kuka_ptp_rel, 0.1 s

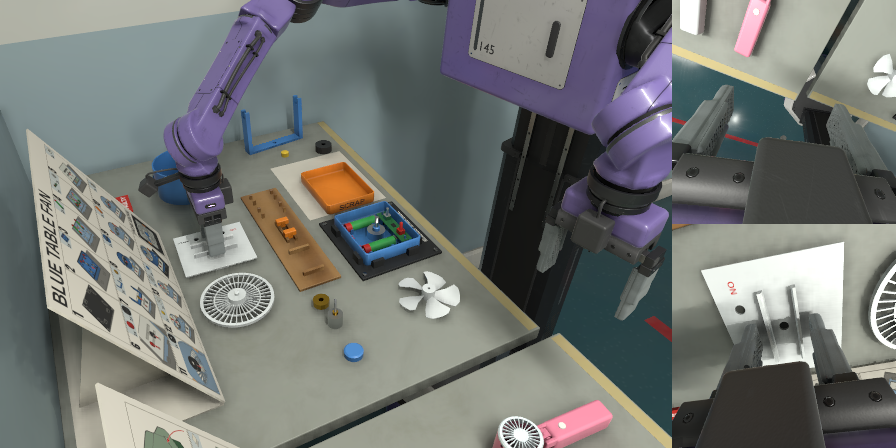R joints 95 19 42 54 -36 -68 -124, 631 -230 29, 0 0 -100, 26 97 0, 48. L joints 164 17 -9 123 -10 -46 16, 410 334 207, 0 0 -100, 0 -100 0, 94. Torso joints 784. Base. Camera 950 517 668, -50 -61 -61, -77 63 0

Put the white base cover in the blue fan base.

R: PTP_REL {A1 -0.07, A2 -0.05, A3 0.02, A4 -0.15, A5 0.06, A6 -0.05, A7 -0.06}
L: PTP_REL {A1 -0.06, A2 -0.01, A3 0.03, A4 -0.06, A5 0.02, A6 -0.03, A7 0.02}
